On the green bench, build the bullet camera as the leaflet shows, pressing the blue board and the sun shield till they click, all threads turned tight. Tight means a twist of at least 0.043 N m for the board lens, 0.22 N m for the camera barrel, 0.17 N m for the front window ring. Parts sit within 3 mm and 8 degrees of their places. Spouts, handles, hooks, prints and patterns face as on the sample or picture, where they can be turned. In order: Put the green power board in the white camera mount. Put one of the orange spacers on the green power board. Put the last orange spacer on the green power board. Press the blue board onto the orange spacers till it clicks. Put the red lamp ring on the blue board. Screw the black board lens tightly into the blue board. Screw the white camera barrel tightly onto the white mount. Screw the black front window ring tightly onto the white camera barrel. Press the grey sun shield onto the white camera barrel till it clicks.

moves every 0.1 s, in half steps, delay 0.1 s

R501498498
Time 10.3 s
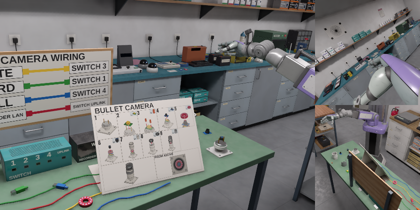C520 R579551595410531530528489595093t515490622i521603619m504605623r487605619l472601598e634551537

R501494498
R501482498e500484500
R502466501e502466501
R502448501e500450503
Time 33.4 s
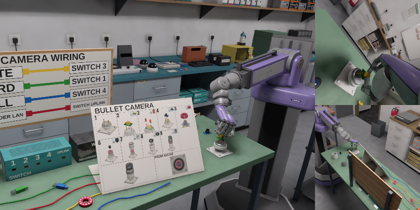C520 R579634522469593481552500415000t517535604i519560605m507532569r492529564l483531557e596581569

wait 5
R499508502
R499516502
R500522500
R500520500
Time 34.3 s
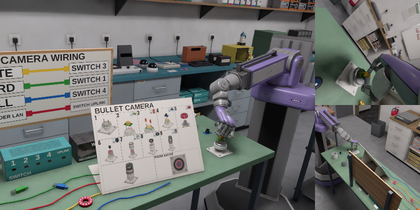C520 R579636522469593481552500415000t517535604i519560605m507532569r492529564l483531557e596583569

R502518501
R500514503
R499508502
hold
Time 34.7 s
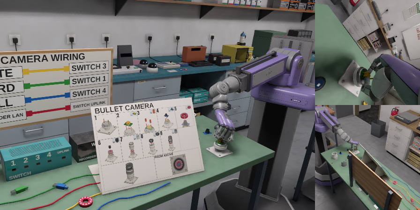C520 R579639522469593481552500415000t517535604i519560605m507532569r492529564l483531557e596586569

hold
Rt500502498i500497498r500500499
Rt500500501i500500501r500500499l501500500
Rt500499500i500501500r499500500l499500500
Rr499500500l500500501
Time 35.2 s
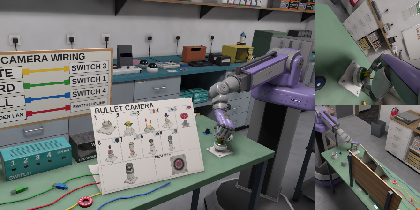C520 R579639522470593481552500415000t517535604i519560604m507532569r492529564l483531557e596586569

R500502500t500498499i500501500r500500499l500500501
Rt500498500i500502501r501500500l501500500
Rt500494500i499506502m500500501l501500501
Ri499508502m500501508r500501506l500500506
Rt501498500i499506501m500502509l500500509
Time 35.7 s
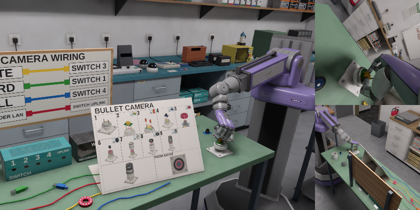C520 R579639522470593481552500415003t517530604i518564605m507532570r492528565l482531557e596586569

Ri499502500m500502509
Rm499503508r499502507l500501506
Rm499502507r499502507l500501506
Ri500499500m500501505r500501504l500501505
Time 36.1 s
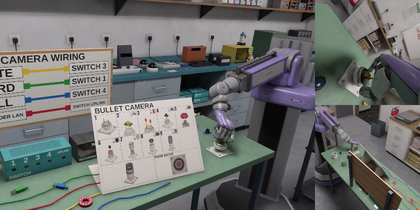C520 R579640522469593481552500415007t518529604i518568605m507535581r492530572l482531565e596586569

Rm500501502r500501502
Rm500501502r500500501
R499496502i500499500
R499482502
R496466502
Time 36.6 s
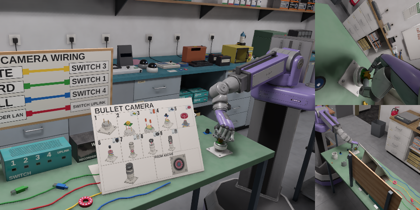C520 R579639522469593481552500415007t518529604i518567605m506536586r491531578l482532570e596586569

R475454505501502498500
R447456510501506498500
R412472514501508498500
R392492518500510500500
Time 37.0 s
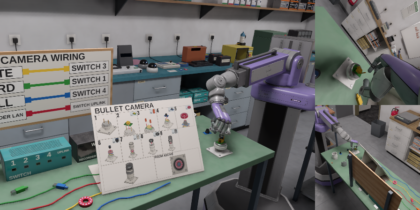C520 R572631523470594483550500413007t518529604i518566605m506536586r491531578l482532570e592580569

R381506519500510500500
R379512518500510500500
R382514518501510498500
R381514519501510498500
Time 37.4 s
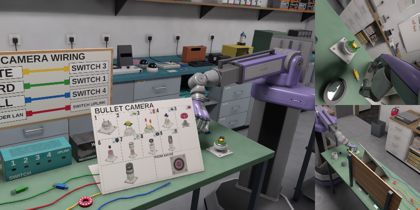C520 R550633527469594485545500410007t518529604i518566605m506536586r491531578l482532570e573580570

R382514521500512500500
R382516521500512500500
R384518519500510500500
R384518519502510501500
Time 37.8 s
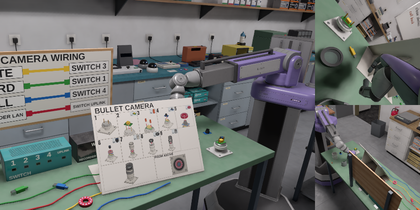C520 R527636531470594487538499408007t518529604i518566605m506536586r491531578l482532570e553583572

R396520517502510501500
R415520514502508501500
R443518509499506502500
R468514507
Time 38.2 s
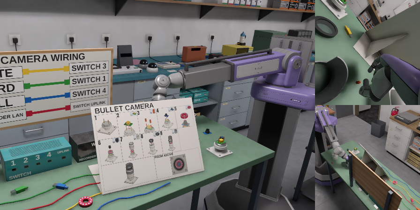C520 R508640534469595489533500406007t518529604i518566605m506536586r491531578l482532570e535587573

R489508504
hold
hold
hold
hold
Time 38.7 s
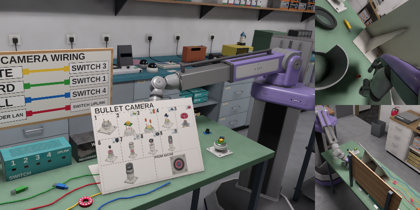C520 R505642534469594489532500405007t518529604i518566605m506536586r491531578l482532570e531589574

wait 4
R503498500
hold
hold
hold
R502508501
R502520501
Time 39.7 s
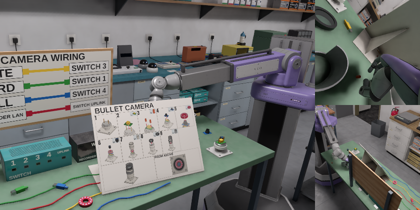C520 R505642534469594489532500405007t518529604i518566605m506536586r491531578l482532570e532589574

R502532501
R502536501
R503530500
R503522500
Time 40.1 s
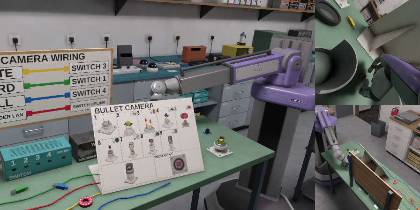C520 R505648534469594489532500405007t518529604i518566605m506536586r491531578l482532570e532594574

R500510500
R500502500
hold
hold
R502498501
